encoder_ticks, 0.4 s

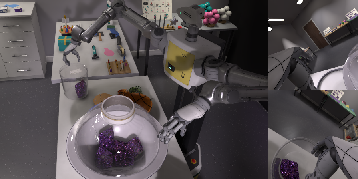R joints 71 100 -91 103 82 -49 53, 551 -617 260, -21 13 -97, 86 -44 -25, 62, tips 12 12 134, 25 90 135, 6 90 136, -11 90 131. L joints 84 108 -70 109 -97 43 -148, 596 433 507, 38 0 -93, -93 0 -38, 104, tips 9 10 133, 25 -112 135, 6 -113 135, -11 -113 131. Torso joints 762. Base. Camera 1103 822 1204, -49 -62 -62, -81 59 5
2855,3190,1016,3223,2980,1488,2646,62,12,12,134,25,90,135,6,90,136,-11,90,131,3006,3273,1248,3285,947,2540,368,104,9,10,133,25,-112,135,6,-113,135,-11,-113,131,762,0,0,2048

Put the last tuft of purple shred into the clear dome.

2827,3139,1029,3153,3197,1483,2520,84,10,1,134,25,101,135,6,101,136,-11,103,131,3006,3273,1248,3285,947,2540,368,104,9,10,133,25,-112,135,6,-113,135,-11,-113,131,762,0,0,2048
